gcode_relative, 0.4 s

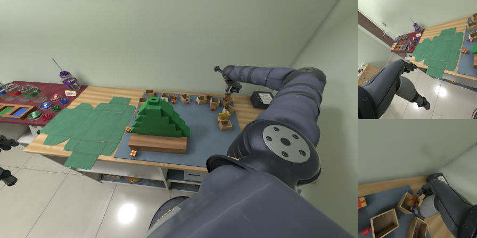R 370 -747 99, 0 0 -100, -14 -99 0, 11, tips 15 28 124, 15 65 125, 6 44 65, -10 42 58, -22 41 52. L 460 179 332, 0 0 -100, -100 0 0, 96, tips 15 12 123, 21 -106 124, 4 -106 125, -13 -107 122, -28 -104 102. Base. Head -42 50. Camera 108 -52 616, 48 -43 -77, -67 -74 0

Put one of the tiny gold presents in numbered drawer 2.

T1 G91 G1 X0.5 Y-4.0 Z-2.3 A-0.1 B-0.1 C-0.3 S0.0
